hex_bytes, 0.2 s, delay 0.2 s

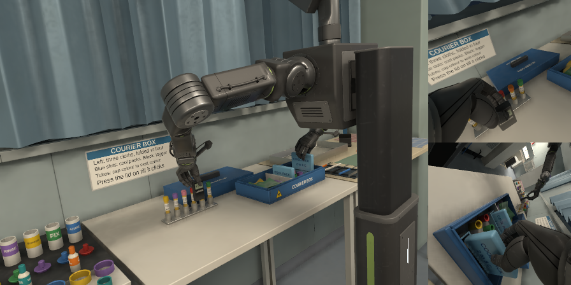R 377 373 1399, -25 92 29, -74 1 -67, 14, tips 12 27 104, 18 54 105, 4 54 104, -10 54 102, -24 53 92. L -93 337 1064, 32 92 20, 52 1 -85, 11, tips 13 -27 104, 18 -51 106, 3 -51 105, -10 -50 102, -23 -47 92. Base. Camera 473, -2 19 98, 99 10 0

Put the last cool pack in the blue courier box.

8107FC7FA81E7C5817FFF8158047FE800800800800800800800800800800800800800800800800800800FFF800800800800800800800800800800800800800800800800800800
